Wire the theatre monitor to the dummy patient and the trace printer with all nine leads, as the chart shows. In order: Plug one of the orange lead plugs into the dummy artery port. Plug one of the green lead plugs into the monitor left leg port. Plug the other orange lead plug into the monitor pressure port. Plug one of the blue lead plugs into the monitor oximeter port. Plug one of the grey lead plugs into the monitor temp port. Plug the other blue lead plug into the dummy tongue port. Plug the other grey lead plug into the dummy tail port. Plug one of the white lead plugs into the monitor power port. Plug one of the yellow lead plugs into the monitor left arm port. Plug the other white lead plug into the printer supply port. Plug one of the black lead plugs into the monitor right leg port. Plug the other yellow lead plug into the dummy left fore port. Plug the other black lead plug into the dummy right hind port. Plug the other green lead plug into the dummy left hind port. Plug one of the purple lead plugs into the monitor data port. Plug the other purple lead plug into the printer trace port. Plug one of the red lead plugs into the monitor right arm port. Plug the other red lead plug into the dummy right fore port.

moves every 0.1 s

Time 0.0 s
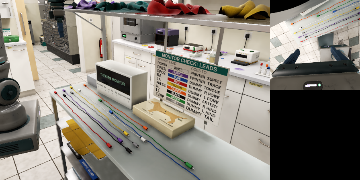C524 R400544525500600500537500407110e363491445

hold
B500500497
B499500490
B497500478
B496500466
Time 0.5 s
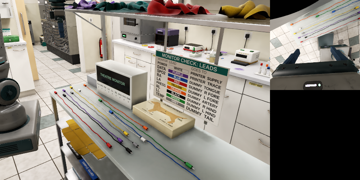C524 R402544524500600500535500406110e363491444

R501500499 B495500455
B494500446
B492500438
B491501430
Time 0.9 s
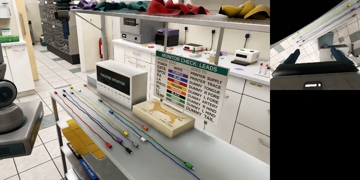C524 R412544514500600500522500402110e362491441

B491501424
B491501419
R501500499 B490501416
B489501413
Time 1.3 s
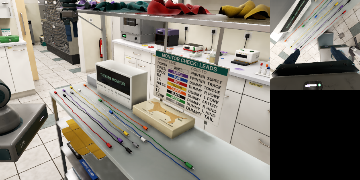C524 R425544497500600500500500400110e360491436

B489501412
B490501413
B490501416
B491501420
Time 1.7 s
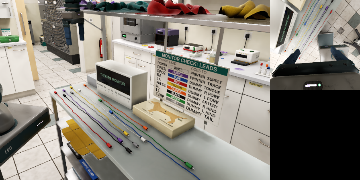C524 R434544474500600500476500403110e357491432

B491501426
B492501432
B493501440
B494501449
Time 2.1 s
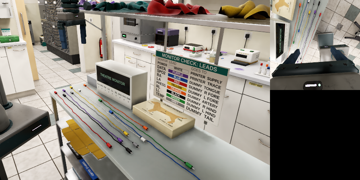C524 R437544455500600500457500409110e353491429

R500500501 B495500460
B496500470
B498500481
B500500490
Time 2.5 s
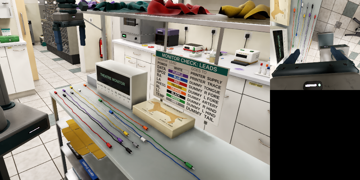C524 R437544447500600500449500414110e351491427

R500500501 B505500491
B513500479
R501500499 B522500461
B531499443
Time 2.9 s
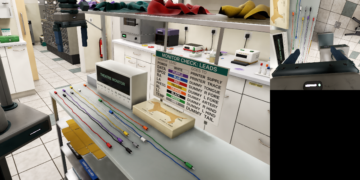C524 R441544440500600499445500416110e354491424

R501500497 B537498431
B542497423
R500500498 B544497421
B544497422
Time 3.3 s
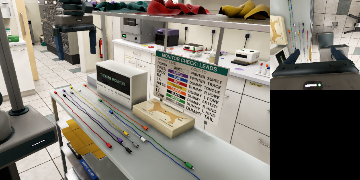C524 R454544408500600499430500429110e365491410

B540497427
B535497436
B529498449
B521499466
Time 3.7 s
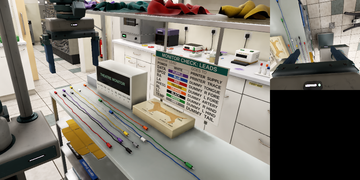C524 R459544377500600500418500443110e372491396

R500500502 B510499484
B503499498
R499499504 B500499510
B500499518
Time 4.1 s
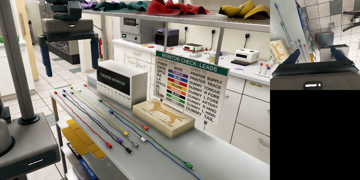C524 R459544373500600500417500445110e374491393

B500499527
B501499534
R500500501 B501499542
B502499548
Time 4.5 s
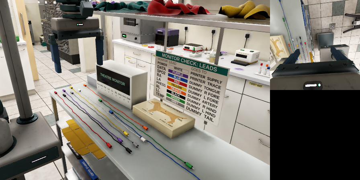C524 R462544380500600500421500439110e375491394

B502499555
B502500562
B502500568
B502500573
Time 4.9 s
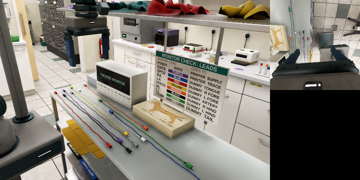C524 R466544399500600500433500426110e377491397

B502500578
R500500500 B503500583
B503500586
R500500501 B503500589
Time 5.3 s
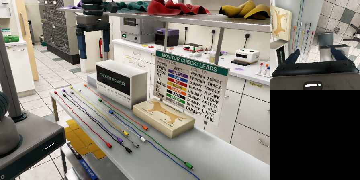C524 R466544423500600500451500413110e380491401

B503500591
B503500592
B503500592
B503500592
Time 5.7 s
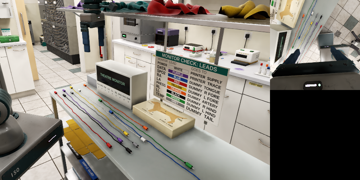C524 R459544448500600500475500403110e381491406

B503500591
B503499589
B503499586
B503499583
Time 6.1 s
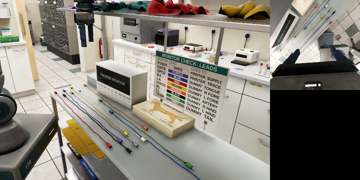C524 R446544471500600500499500400110e382491411

B503499579
B503499574
B502499568
R501500499 B502499562
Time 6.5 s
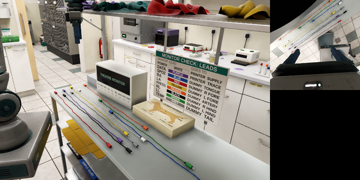C524 R432544487500600500520500402110e381491415

B502499556
B502499548
B502499541
B502499532
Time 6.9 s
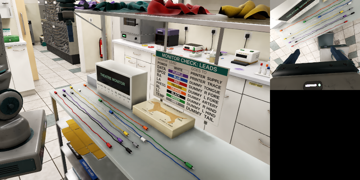C524 R422544496500600500532500405110e380491418

B501499525
R501500499 B501499517
B501499509
B503499508
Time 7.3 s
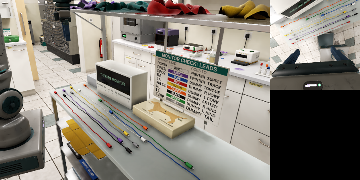C524 R416544499501600500538500408110e380491419

B509499521
B517500541
R501500501 B523500562
B526501574
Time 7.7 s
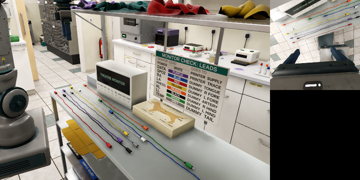C524 R414544505500600500545500411110e384491422

R498500501 B526501576
B523501570
R500500500 B517501555
B510500533
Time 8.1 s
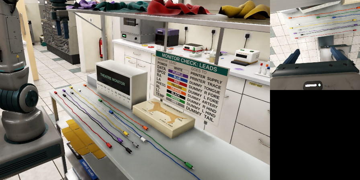C524 R404544517500600500559500420110e389491430

hold
R501499499
hold
hold
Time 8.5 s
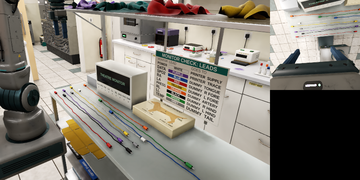C524 R403544518501600500562500421110e389491430

hold
hold
hold
hold
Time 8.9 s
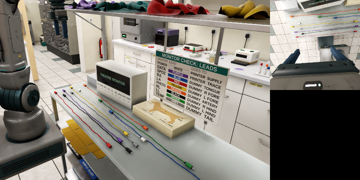C524 R403544518500600500561500421110e389491430

hold
R505499497
R515496492501500500500
R528493485503499499500
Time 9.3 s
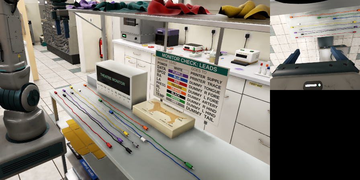C524 R407543516501600501561500421110e389491429

R539490476504499499500
R548489466505499498500
R554487456506499497500e489500468
R556487446506499496500e483502466
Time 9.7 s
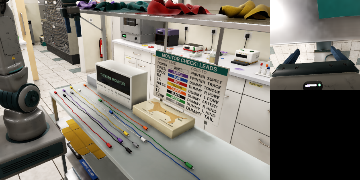C524 R424539504503600507563504422110e387491419

R554486437506498495500e478504466
R548488432505498494500e474506467
R541489428505498493500e469507470
R532492427504499493500e466509474
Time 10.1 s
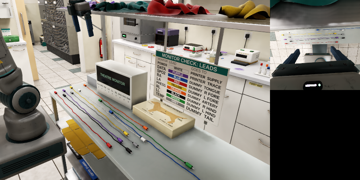C524 R444534477510598516565506424110e377493406

R523494430503499492500e464511479
R515496436503499492500e465511485
R508497445502499493500e468510490
R503498456501499495500e474509495
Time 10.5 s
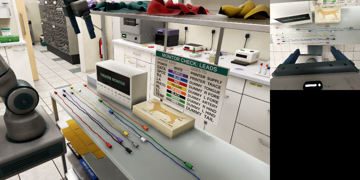C524 R450532451519596521567503426110e363497399

R501499469500499496500e481507498
R500500482e488504499
R500500492
hold
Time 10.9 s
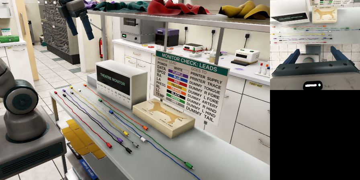C524 R450532442522595521567501426110e358499398

hold
hold
R500500500500500499500
R504504500501503499460
R510511500502511497460
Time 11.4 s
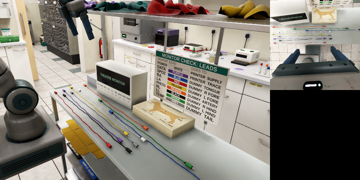C524 R451532442523595521567500425110e358499398

R516517499503518496460
R518519499503520495460
R518520498503520495460
R519520499502520495460
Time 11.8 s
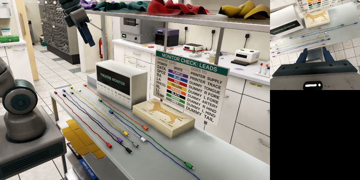C524 R458540441534592517545500411037e355499402

R518520499502521494488
R518520499501520494500
R518520499501520494500
R519520499501520494500
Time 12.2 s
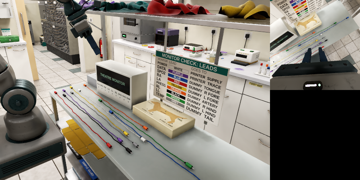C524 R464547441544589509522499402025e355498409

R518520499501520494500
R518519499500520494500
R518519499499520494500
R519520499499520494500e516494519
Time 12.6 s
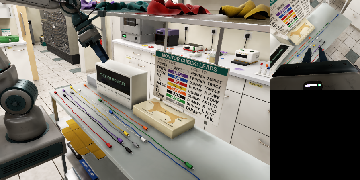C524 R472556441552585494490499400025e358496417

R518520499499520494500e519494518
R518519498499520494500
R518520498498521494500
R518520499497521494500
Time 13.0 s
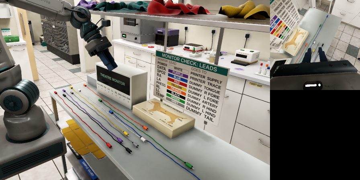C524 R480564440555580478463500407025e367493425

R515516499498517495500
R509508500499509497500
R502502500
hold
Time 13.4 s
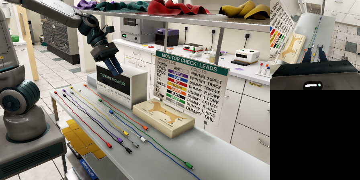C524 R484568440554577468449500414025e375492428

hold
hold
R500502500
R500507500e500507499
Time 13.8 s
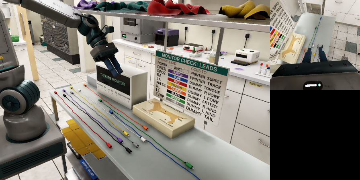C524 R484569440555577468449500414025e375492428

R500514500e500515499
R500520500e499522500
R500523500e500523500
R500528500e502523500
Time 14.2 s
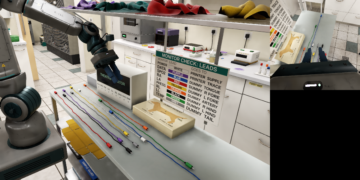C524 R484576440555577468449500414025e375499428

R500528500e503522500
R500525500e501522501
R500521500e499522500
R500521500e499522500
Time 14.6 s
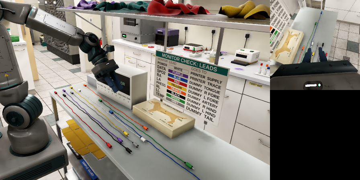C524 R484587440555577468449500414025e376508428

R500522500e500522500
R500522500e500522500
R500522499e500522500
R500522499e500522500
